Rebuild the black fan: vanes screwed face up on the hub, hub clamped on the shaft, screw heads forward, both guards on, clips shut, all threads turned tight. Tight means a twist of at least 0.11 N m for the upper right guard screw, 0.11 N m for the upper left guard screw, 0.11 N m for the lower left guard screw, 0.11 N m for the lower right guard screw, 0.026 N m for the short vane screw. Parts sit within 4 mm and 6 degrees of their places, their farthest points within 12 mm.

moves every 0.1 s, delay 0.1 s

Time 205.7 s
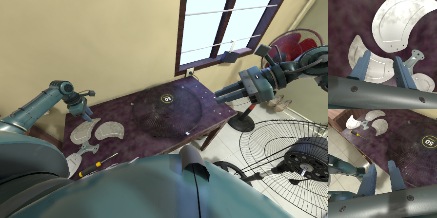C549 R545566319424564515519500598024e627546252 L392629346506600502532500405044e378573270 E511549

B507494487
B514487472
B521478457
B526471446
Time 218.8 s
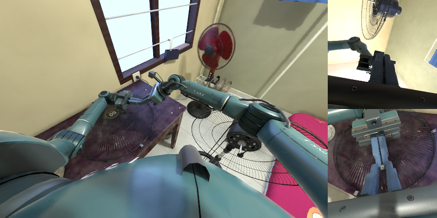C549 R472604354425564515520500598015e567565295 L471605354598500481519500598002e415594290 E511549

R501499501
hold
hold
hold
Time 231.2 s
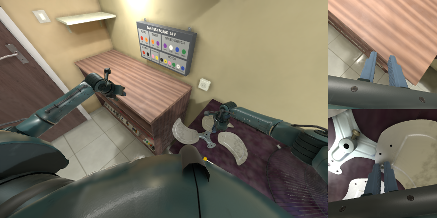C549 R581659341500600500522500598008e601572277 L437610376512579560598500480023e388577282 E511549

R500503499500554500500
R500503499500554500500
R500503500499555500500
R500503500499555500500
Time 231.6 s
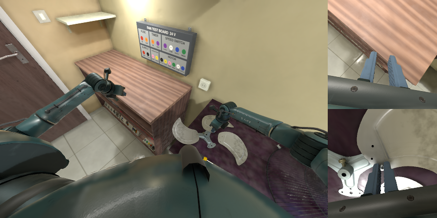C549 R581659341500600500585500553008e601573276 L437610376512579560598500480023e388577282 E511549

R500502499500555500500
R500502499500554500500
R500502499500554500500e500501499
R500502499500554500500
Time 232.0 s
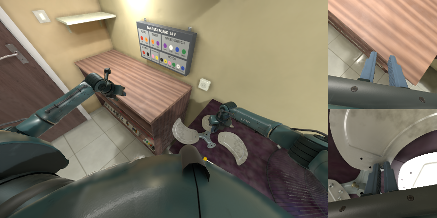C549 R581659341500600500597500477008e600575275 L437610376512579560598500480023e388577282 E511549

R500502499499555500500
R500502499499555500500
R500502500499555500500
R500502500500555500500
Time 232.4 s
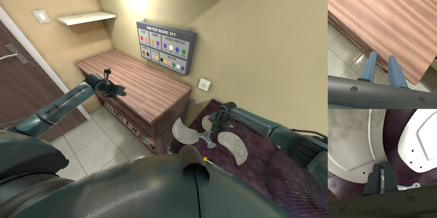C549 R581659341500600500551500414008e600576275 L437610376512579560598500480023e388577282 E511549

R500502500500555500500
R500502499499555500500
R500502499499555500500
R500502499499555500500
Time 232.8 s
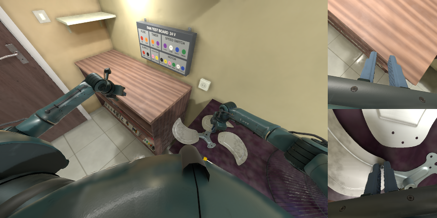C549 R581659341501600500474500403008e599578274 L437610376512579560598500480023e388577282 E511549

R500502499500551500500
R500502499500532500500
R500502499500513501500
hold
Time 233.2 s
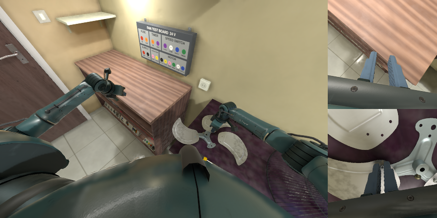C549 R581659341501600500425501434008e599580273 L437610376512579560598500480023e388577282 E511549

hold
R501502499499499500505
hold
R500502500
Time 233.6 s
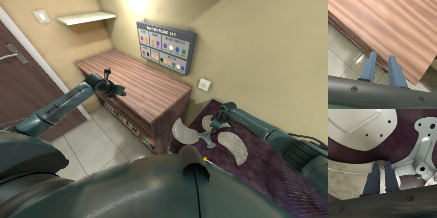C549 R581660341500600500425500434013e599580273 L437610376512579560598500480023e388577282 E511549

hold
hold
hold
R499485499501499500511
R498470498501496500500
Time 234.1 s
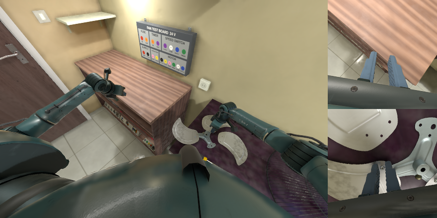C549 R581660341500600499425500434013e598580273 L437610376512579560598500480023e388577282 E511549

R496457498502486502500
R492453496504474504500
R488452493508467503500
R484454490510465502500
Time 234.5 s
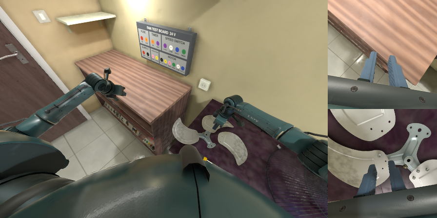C549 R579644340497600503440501420024e606574270 L437610376512579560598500480023e388577282 E511549

R481455488511465501500
R481454489511464501500
R481455489511464501500
R480455488511464502500
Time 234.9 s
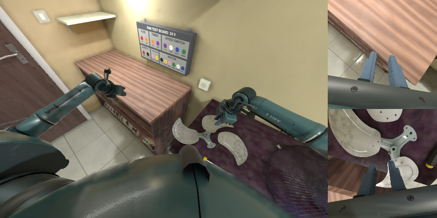C549 R571624336491598516487515402024e616567263 L437610376512579560598500480023e388577282 E511549

R479454488511464502500
R480454488511465501500
R480454487511464501500
R480454487511464501500e508482496
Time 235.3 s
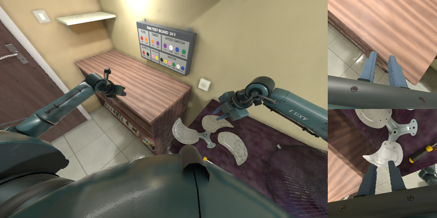C549 R563605331479595524537531412024e621561259 L437610376512579560598500480023e388577282 E511549

R479454487511464502500
R480455486511465502500
R480454486511464501500
R481455486511465501500
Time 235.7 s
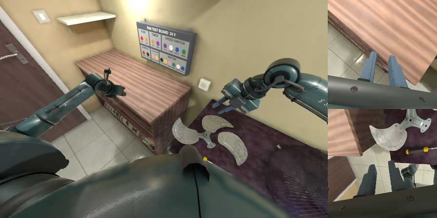C549 R554585325464590524574543448024e624554258 L437610376512579560598500480023e388577282 E511549

R483463488510470501500
R488473491507478501500
R494485495503488501500
hold
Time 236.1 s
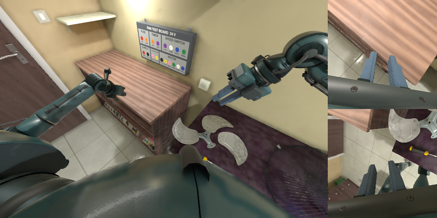C549 R548571320455587519587548487024e623550262 L437610376512579560598500480023e388577282 E511549

hold
hold
hold
hold
Re504488497
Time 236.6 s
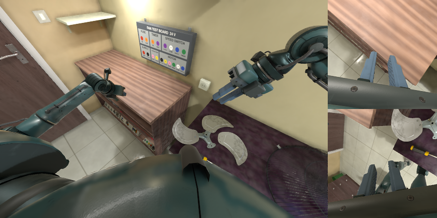C549 R547568319453586517587549494024e622550262 L437610376512579560598500480023e388577282 E511549

Re506477495
Re506473494
Re505473494
Re504474494 Le500499499
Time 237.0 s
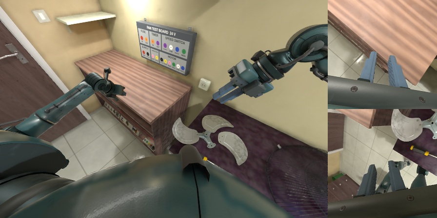C549 R547567319453586517587549494024e624542260 L437610376512579560598500480023e388577282 E511549

Re502473494
Re501475495
Re500475495
Re499477496
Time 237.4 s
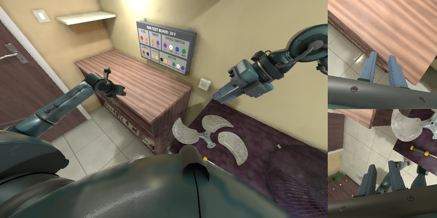C549 R547568319453586517587549494024e626532258 L437610376512579560598500480023e388578282 E511549

Re498478496
R500500500e497474495
R500500500500500499500e496474496
Re495476496
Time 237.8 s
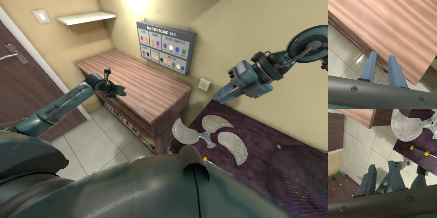C549 R547568319452586517587549494024e625521256 L437610376512579560598500480023e388577282 E511549

R500500500e496482497
Re498491498
hold
hold
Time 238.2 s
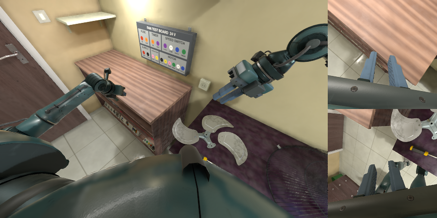C549 R547568319453587517587549494024e623514255 L437610376512579560598500480023e388577282 E511549

hold
B500499498
B500497493
B499494484
B499490474
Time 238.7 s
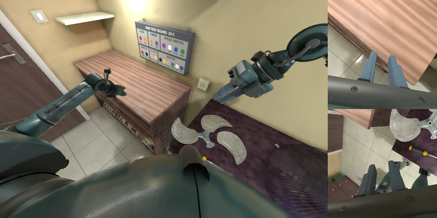C549 R547568319453587517587548494024e623514256 L437610376512579560598500480023e388577281 E511549

B499485463
B498482454
B497479447
B497476440
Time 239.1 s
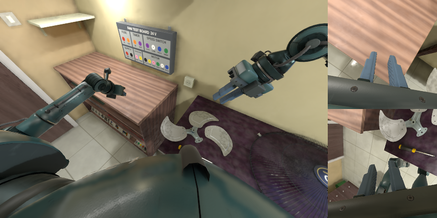C549 R547568319453587517587548494024e621514257 L437610376512579560598500480023e386577280 E511549

B497474433
B496472427
B495470423
B495468419
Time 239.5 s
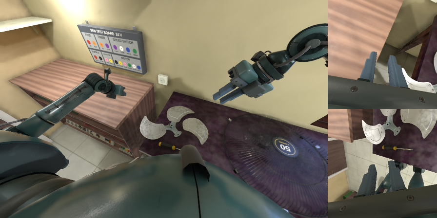C549 R547568319453587517587548494024e621514259 L437610376512579560598500480023e385577279 E511549

B495468418
B495468417
R500500500 B496468418
B496469419
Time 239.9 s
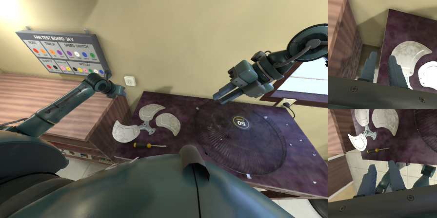C549 R547568319453587517587549494024e623514255 L437610376512579560598500480023e388577282 E511549

B496470422
B496472427
B496473432
B496476438
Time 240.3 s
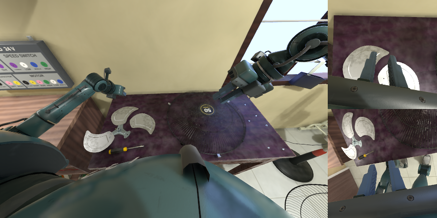C549 R547568319453587517587549494024e621514258 L437610376512579560598500480023e385577280 E511549

B497479445
B498482453
B499485462
B499489472
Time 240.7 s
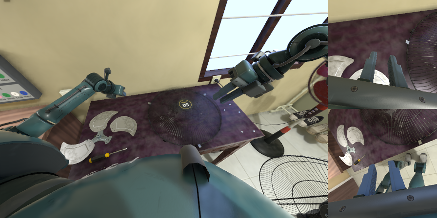C549 R547568319453587517587549494024e622514257 L437610376512579560598500480023e387577281 E511549

B499493482
B500496491
B502498492
B506496481
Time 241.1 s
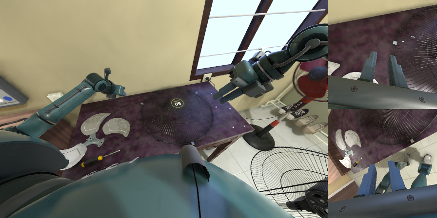C549 R547568319453587517587549494024e623514255 L437610376512579560598500480023e388577282 E511549

B511491464
B515487449
B518484438
B520482431
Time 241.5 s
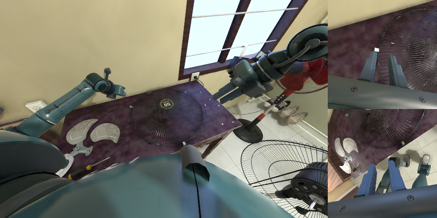C549 R547568319453587517587548494024e621514257 L437610376512579560598500480023e386577279 E511549

B520481428
B520481429
B518483435
B516485444
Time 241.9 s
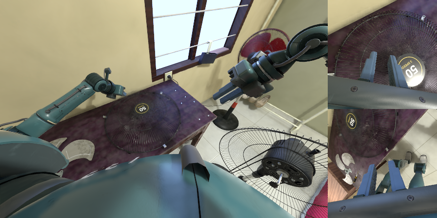C549 R547568319453587517587549494024e621514257 L437610376512579560598500480023e386577278 E511549

B512489457
B508493472
hold
hold
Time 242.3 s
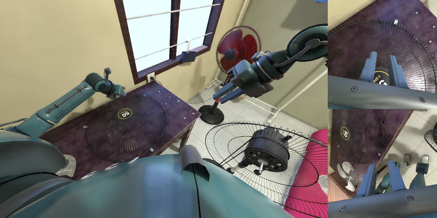C549 R547568319453586517587549494024e622514255 L437610376512579560598500480023e388577281 E511549

L499500500
hold
hold
R500500500504495500500 L511502501507502497500
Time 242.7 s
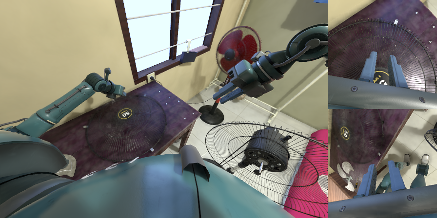C549 R547568319453587517587548494024e623514255 L437610376512579560598500480023e388577282 E511549

R499499500508489501500 L522505502515504493500
R499499501513484501500 L535508502523505488500
R499499502516480501500 L544509503529507486500e515537471
R499499501517478501500 L552510501532509486500e531549467
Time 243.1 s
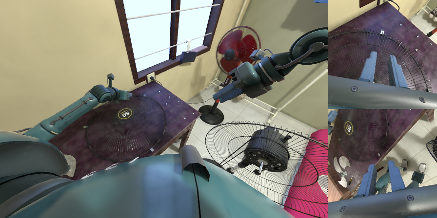C549 R546568320449584520586548516024e624516254 L448612377525560576596494473023e389582277 E511549

R498498501518478501500 L556511499532509487500e548554467
R499499500518478501500 L559513497529509490500e560551472
R499499500518478502500 L561515496525509494500
R499499501517478502500 L563516495518508499500
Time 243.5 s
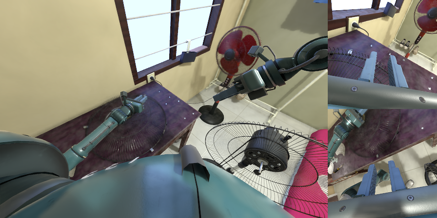C549 R546567320442578523576542550024e627522251 L469616377542522588591492459023e407603264 E511549

R498499501517478501500 L563518495511508503500
R498499500518478501500 L562520495502509508500
R498499499518477501500 L562523495493509513500
R499499499518477501500 L561525495484510517500
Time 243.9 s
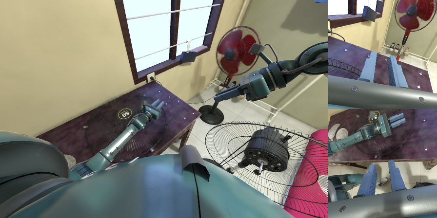C549 R545567320432570522551523583024e629527249 L498625375553511584584505446023e428611265 E511549

R499499499517478501500 L558527495478510519500
R499499500515482501500e500505501 L553527494473509521500
R499499500511486501500 L547527492472509521500e522453572
R500499500506492500500 L542530491474508518500e535453560
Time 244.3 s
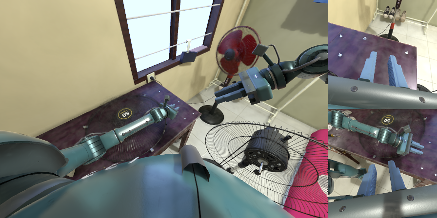C549 R545566319426565516524503597024e629531250 L523636373555551567574507434023e432602288 E511549

R500500500 L536533494479506514500e547461541
L531531495485504509500e548475521
L523526497492502505500e540488506
L512516497496501502500
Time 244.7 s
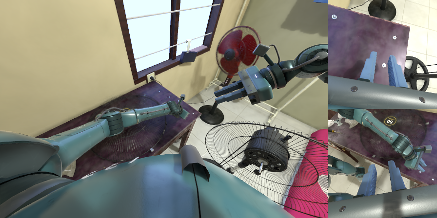C549 R545566320425565515519500598024e629532250 L537650371547575546568501427023e450586306 E511549

hold
hold
hold
L500501500
hold
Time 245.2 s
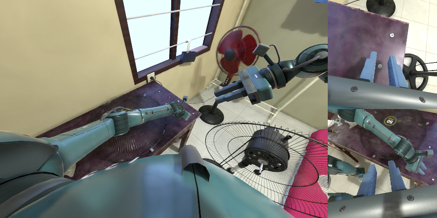C549 R545566320425565515519500598024e629532250 L539652370547577544568500427023e455585306 E511549

hold
L499507498
L497513496
L498511496
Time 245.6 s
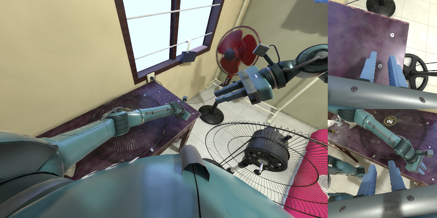C549 R545566320425565515520500598024e629532250 L539654370547577544568500427023e456585306 E511549

L499504498
hold
hold
L500501500
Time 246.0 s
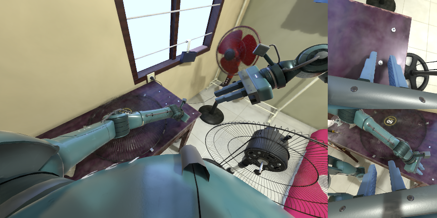C549 R545566320425565515520500598024e629532250 L538656369547577544568500427023e456587305 E511549

L500502500
L500504500
L500505500e504496502
L501505500e504495503
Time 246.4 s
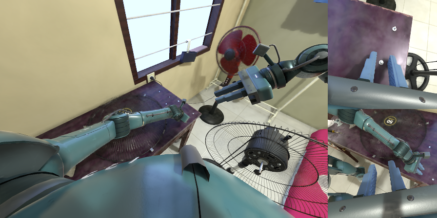C549 R545566320425565515520500598024e629532250 L538658369547577544568500427023e456587304 E511549

L500505501e504497501
L500506500
L500500500
hold
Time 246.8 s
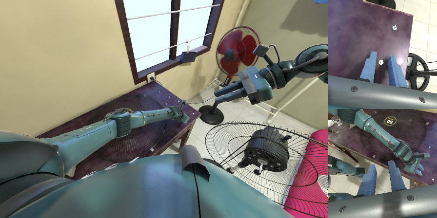C549 R545566320425565515520500598024e629532251 L539659369547576544568500427023e458586306 E511549

hold
hold
hold
hold
L499498501
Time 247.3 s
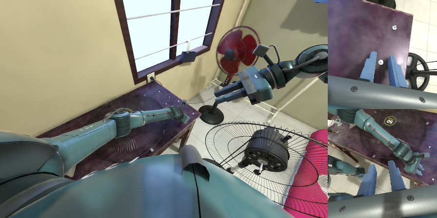C549 R545566320425565515520500598024e629532250 L539659369547577543568500427023e457585305 E511549

L499496501
L499496501
hold
hold
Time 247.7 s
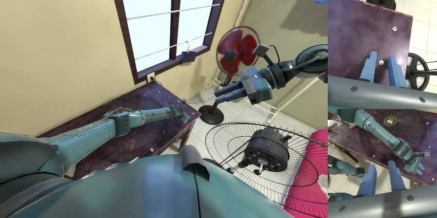C549 R545566320425565515520500598024e629532250 L538658369547577544568500427023e456585306 E511549

hold
L500500500500500500477
hold
hold
hold
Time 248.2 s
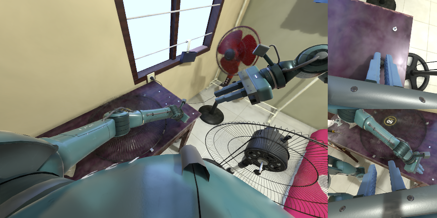C549 R545566320425565515520500598024e629532250 L538658369547577544568500427005e456585306 E511549

hold
hold
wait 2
L500486500499500499500
L499472499497499497500
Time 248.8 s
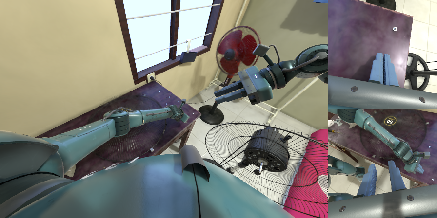C549 R545566320425565515520500598024e629532250 L538658369547577544568500427002e456585306 E511549

L492468497490494492500
L485473493482489486500
L480477492477487481500
L478481490474486479500
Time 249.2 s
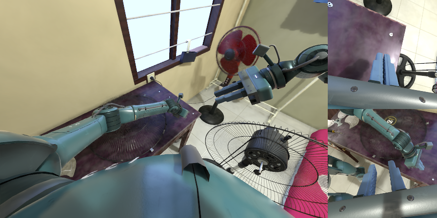C549 R545566320425565515519500598024e629532250 L535646368552577537573482434002e445583309 E511549

L477482490473485479500
L478482490473485479500
L477482491472485479500
L477481491472485479500
